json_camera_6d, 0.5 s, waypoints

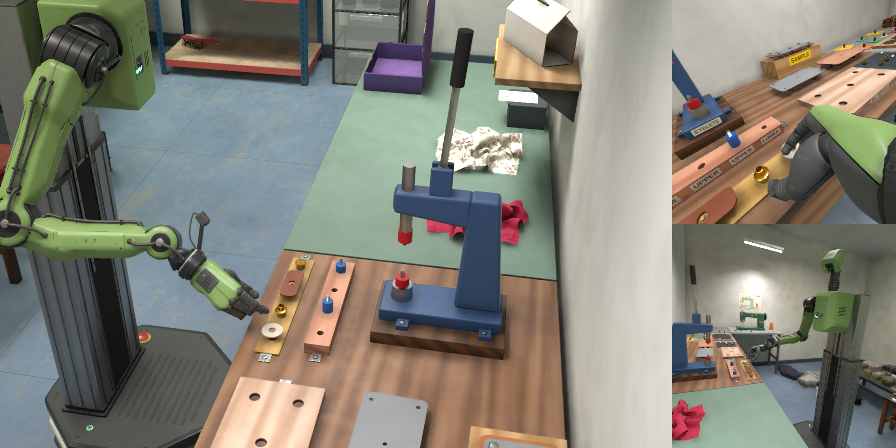R -155 156 1598, 65 41 64, 43 49 -76, 24, tips 15 20 125, 15 73 126, 6 43 74, -10 40 66. Base. Camera 1053, 0 -84 -54
{"arm": {"position": [-0.155, 0.156, 1.598], "rotation": [0.628, -0.766, -0.141, 0.429, 0.492, -0.758], "gripper": 0.024, "thumb": [0.015, 0.020, 0.125], "index": [0.015, 0.073, 0.126], "middle": [0.006, 0.043, 0.074], "ring": [-0.010, 0.040, 0.066]}, "base": [0.000, 0.000, 0.000]}

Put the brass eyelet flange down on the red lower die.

{"arm": {"position": [-0.129, 0.162, 1.615], "rotation": [0.630, -0.762, -0.148, 0.418, 0.494, -0.762], "gripper": 0.016, "thumb": [0.016, 0.027, 0.123], "index": [0.016, 0.066, 0.125], "middle": [0.006, 0.043, 0.074], "ring": [-0.010, 0.040, 0.065]}, "base": [0.000, 0.000, 0.000]}
